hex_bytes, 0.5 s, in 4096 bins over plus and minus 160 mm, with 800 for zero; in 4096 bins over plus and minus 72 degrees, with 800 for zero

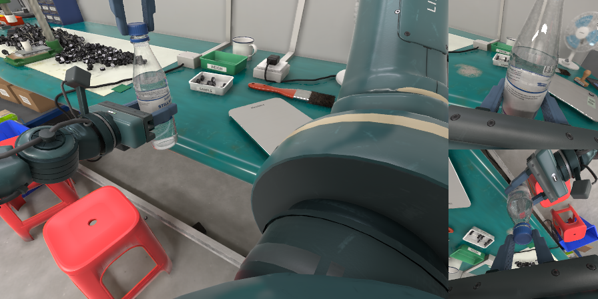R -142 73 390, -20 94 28, -80 1 -59, 32. L -135 224 390, 46 15 87, 88 -2 -47, 56. Camera 340, 0 66 75, 100 0 0

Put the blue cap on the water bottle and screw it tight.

80581B805800800800C028008008008008008008B0
